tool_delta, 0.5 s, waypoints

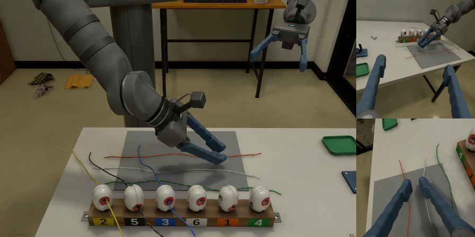R 90 471 534, 73 68 7, -5 16 -99, 16. L 276 359 795, -46 27 -84, -88 0 48, 124. Camera 520, 0 57 82, 100 0 0

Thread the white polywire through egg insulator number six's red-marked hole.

R485500520502500498500 L501501500500499500500
